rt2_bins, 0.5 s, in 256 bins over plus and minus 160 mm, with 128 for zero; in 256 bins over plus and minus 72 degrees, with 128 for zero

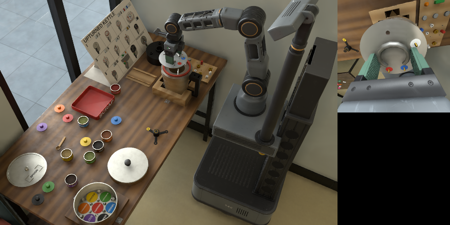R 460 28 237, 0 0 -100, -6 -100 0, 71. Base. Camera -59 1211 1420, 26 -57 -78, -91 -42 0

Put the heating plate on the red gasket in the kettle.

0 118 124 120 128 128 128 90 128 128 128
